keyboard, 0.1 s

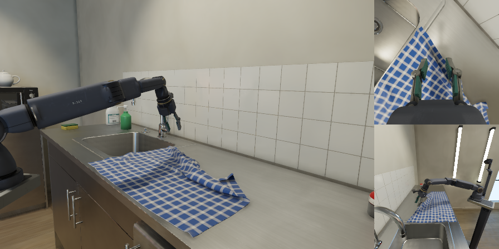R -59 206 1146, 27 89 37, 96 -20 -20, 42. Camera 1247, 0 17 99, 100 -2 0

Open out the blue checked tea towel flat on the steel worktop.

> d5 r3 s16 e7 j3
